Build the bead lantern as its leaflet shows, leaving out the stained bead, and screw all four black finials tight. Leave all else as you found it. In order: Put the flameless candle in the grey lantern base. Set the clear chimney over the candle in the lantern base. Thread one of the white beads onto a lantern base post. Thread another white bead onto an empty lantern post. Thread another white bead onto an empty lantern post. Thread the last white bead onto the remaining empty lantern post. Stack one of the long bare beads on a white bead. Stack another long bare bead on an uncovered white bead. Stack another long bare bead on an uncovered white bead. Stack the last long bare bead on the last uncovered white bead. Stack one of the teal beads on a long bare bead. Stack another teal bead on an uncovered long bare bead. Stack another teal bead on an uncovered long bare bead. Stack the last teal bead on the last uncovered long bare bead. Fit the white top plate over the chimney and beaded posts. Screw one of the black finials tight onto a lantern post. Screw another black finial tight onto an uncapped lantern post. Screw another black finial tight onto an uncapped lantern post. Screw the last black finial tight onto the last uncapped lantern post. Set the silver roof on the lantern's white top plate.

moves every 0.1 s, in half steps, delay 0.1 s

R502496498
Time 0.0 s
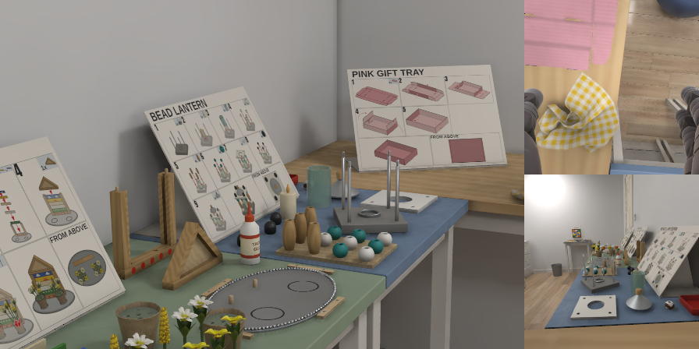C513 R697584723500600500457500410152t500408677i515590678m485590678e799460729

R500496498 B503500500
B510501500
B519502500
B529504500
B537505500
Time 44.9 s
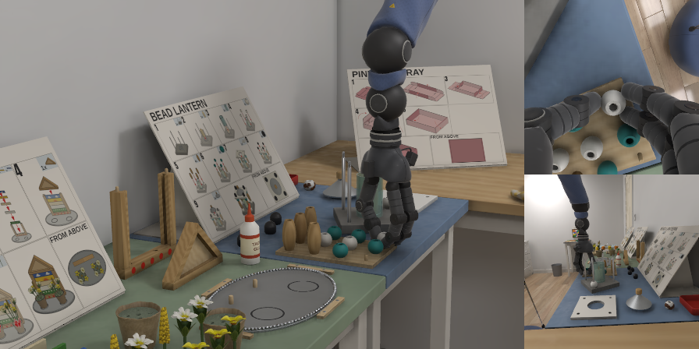C513 R555626664500600500558500418021t500477677i515520678m485521678e603459720

R502476498
R500454500i500494498m500492497
R496432508
R490416518t500509497i500493498m500491497
R485406536t500511496i500492497m500491497
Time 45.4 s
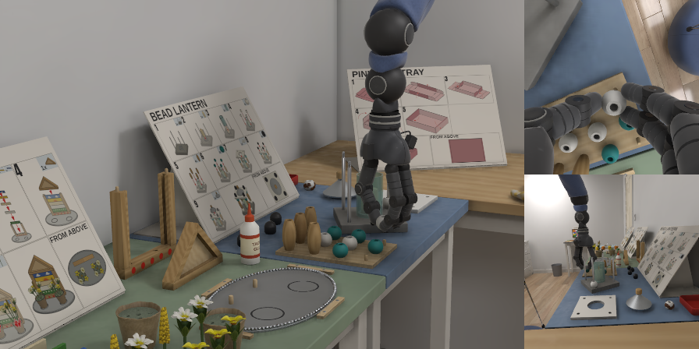C513 R554615666499600500557500418019t500478676i515520678m485521678e610454721

R477406550t500512496m500490497
R469408562e562462499
R467414568500502498500e550464493
R465418573e542470493
R465426575
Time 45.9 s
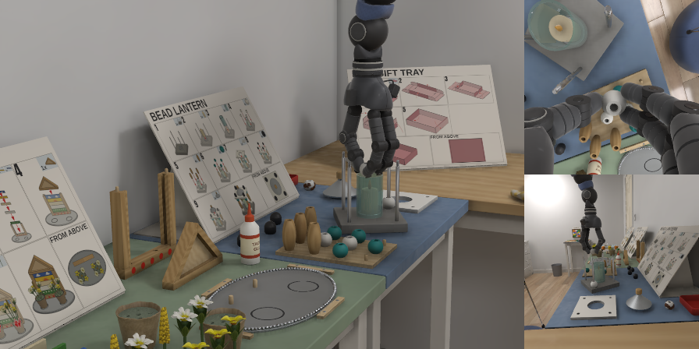C513 R546591681499600499557499418019t500479676i515519678m485521678e628444721

R469444566
R477464550
R488482528
hold
hold
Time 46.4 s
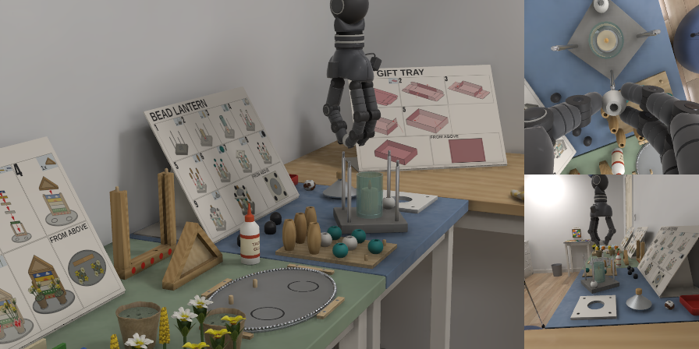C513 R540581695500600499557499418019t500479676i515519678m485521678e633440720

R502496496502502500500
hold
hold
R502516498500500504500
R502532498
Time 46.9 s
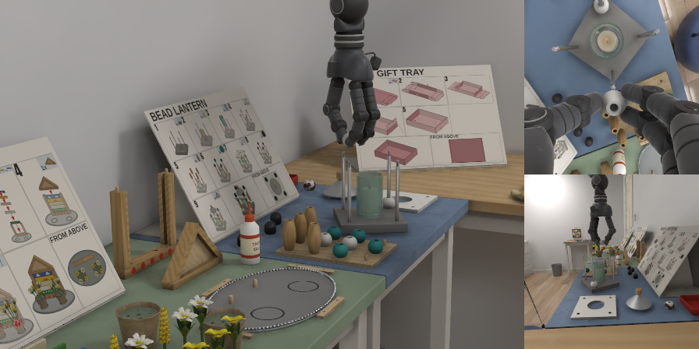C513 R540583694499600500556500417019t500479676i515519678m485521678e633440720

R504536498
R502530498502500502500
R502526496
R502524496
R504526498
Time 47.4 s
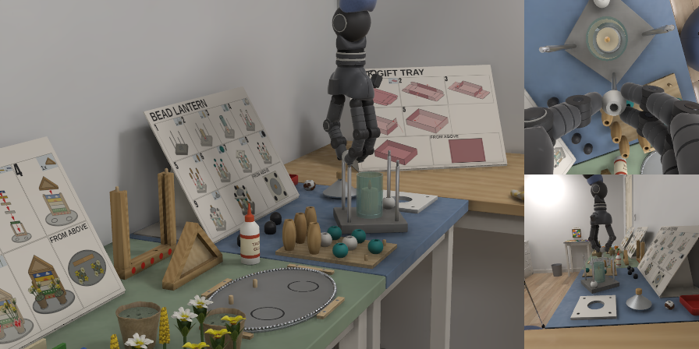C513 R540591694498600500556501417019t500479676i515519678m485521678e631444722

R502532498
R502546498
R502560498
R502568498
R502566498
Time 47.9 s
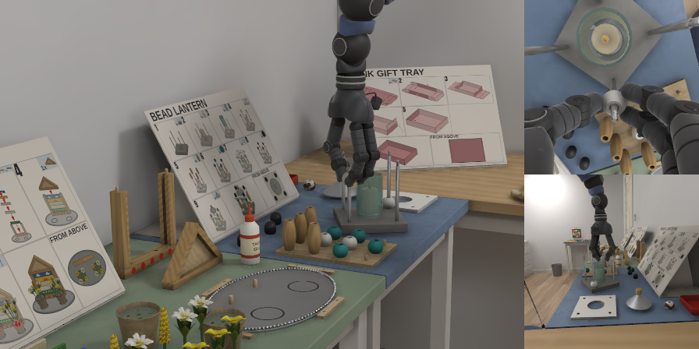C513 R540604694498600500556501417019t500479676i515520678m485521678e625450724

R502560498
R502550498
R504538498
R504526498e488520504
R502512498e492512502
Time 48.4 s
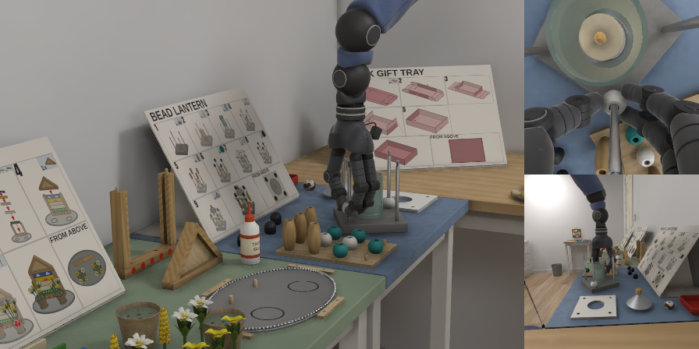C513 R540619694498600500556501417019t500479676i515520678m485520678e617459727

Re496508502
hold
hold
Rt500508497i500494498m500493497
Rt500503499i500498499m500497499
Rt500499500i500501500m500501500
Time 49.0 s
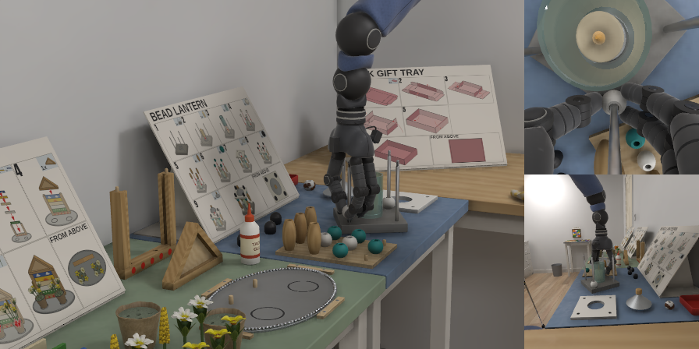C513 R540620694498600500556501417019t500479676i515520678m485521678e617460727

Rt500498500i500502500m500502500
Rt500497500i500503500m500503500
Rt500496500i500504500m500504500
hold
hold
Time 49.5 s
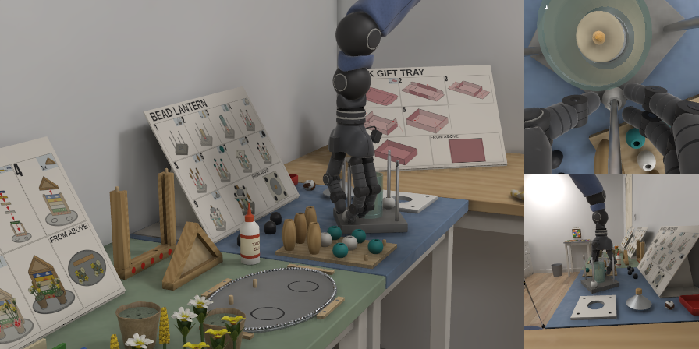C513 R540620694498600500556501417027t500474677i515523678m485524678e617460727

R502492498
R502470498i500501500
R502442498
R502412498500500498500
R502394498
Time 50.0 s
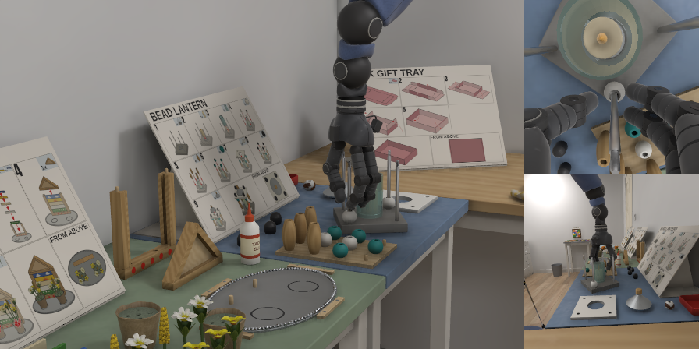C513 R540612694498600500556502417030t500473677i515525678m485526678e620457726

R500390498
R500402496500496496500
R494444482500480496500e494462472
R483488464500462498500
R473526448500442498500
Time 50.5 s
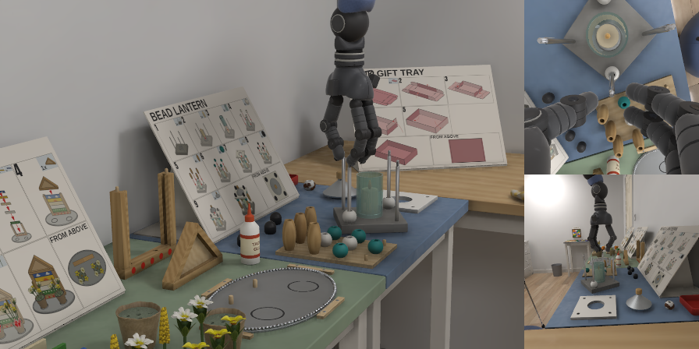C513 R539590692499600500564501423030t500473677i515526678m485526678e628443721

R469544438500430500500
R469554432500424500500
R469556430500420502500
R467558430498420502500e418542487
R469558432498424502500e426554495
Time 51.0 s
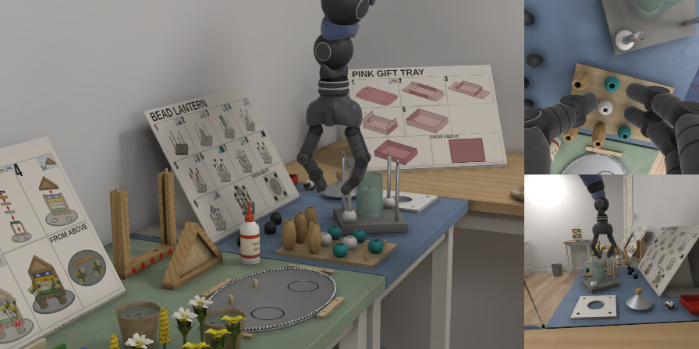C513 R530604676501600501598500479030t500473677i515526678m485526678e607442711

R475552446498436502500e440560505
R481540458498452502500e456550505
R490520476498474502500e478532506
hold
hold
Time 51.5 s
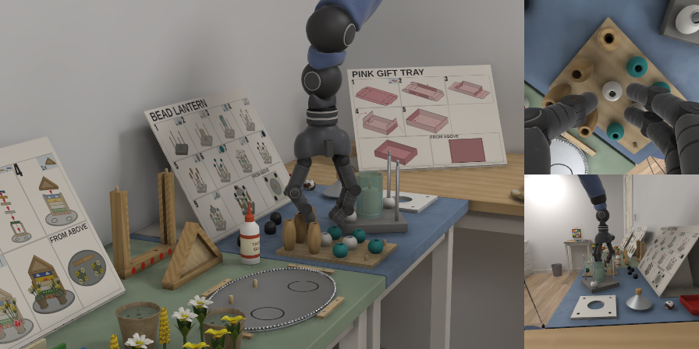C513 R525615665501600500598499522030t500473677i515526678m485526678e592453709

hold
R502514496
R502532496
R502540496
R502536498
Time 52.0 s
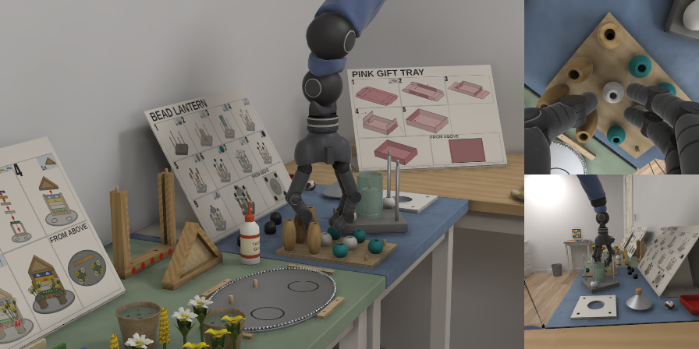C513 R525619665500600500598500522030t500473677i515526678m485526678e590455709

R502528498
R502520498
R502510498
hold
hold
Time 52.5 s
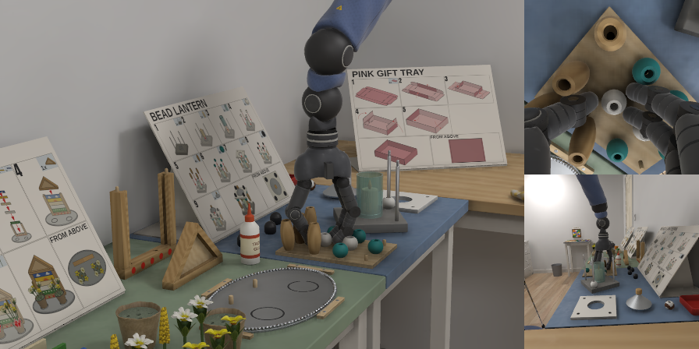C513 R525625665500600499598500522030t500473677i515526678m485524678e587459709

hold
Rm500502500
Rm500503500
hold
hold
Rm500503501
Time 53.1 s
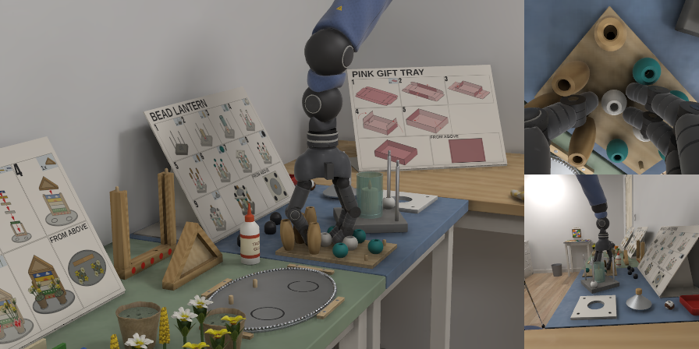C513 R525626665500600499598500522030t500473677i515526678m485525677e587460709

Rm500504501
hold
Rt500502500i500499500m500502501
Rt500505500i500496500m500497501
Rt500505500
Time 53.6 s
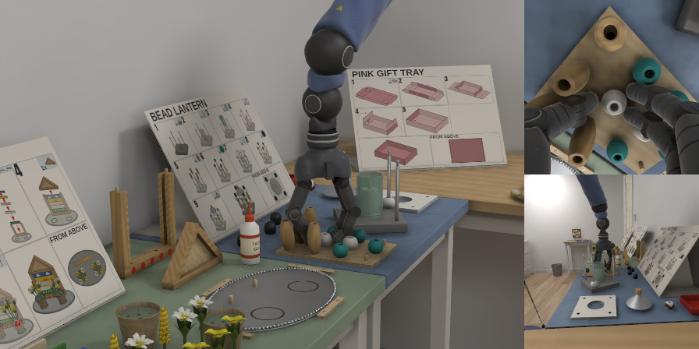C513 R525626665500600499598500522029t500474677i515525678m485525678e587460709

Rt500505500i500496500m500496500
Rt500505500i500495500m500495500
R502498498t500501500i500499500m500499500
Rt500504498i500498499m500497499
Rt500509497i500495498m500494498
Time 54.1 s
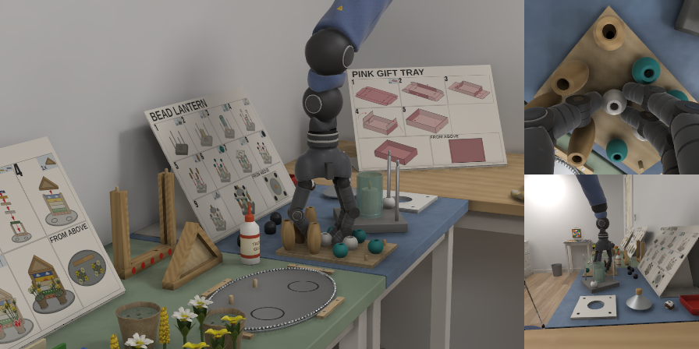C513 R525625665500600499598500522022t500478677i515522678m485522679e587460709

Rt500512495i500492497m500491497
R502482498t500508497i500494498m500494498
R502462498
R516446508
R534438522
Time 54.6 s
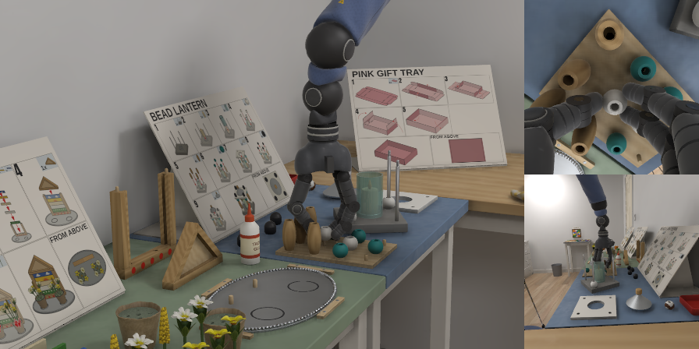C513 R525621665500600499598500522019t500479676i515521678m485521678e589458709

R551434535m500494498
R563432543t500509497i500493498m500493498
R565434545502498500500t500510496i500492497m500492497
R565436545t500511496
R563440543e601506545
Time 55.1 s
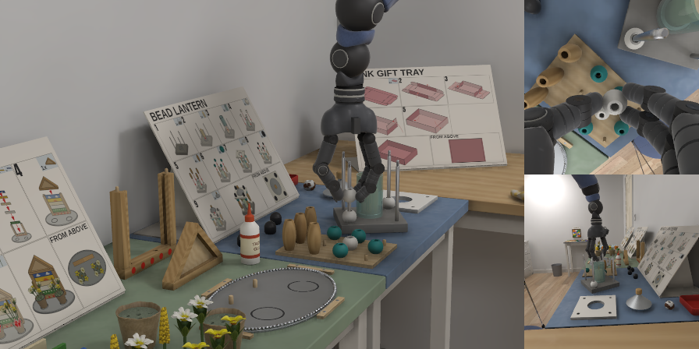C513 R539604675499600499597502523019t500479676i515521678m485521678e612450719

R561442541e597512543
R559448539
R555448537e576472503
R557450537e566438473
R555448537e559414451
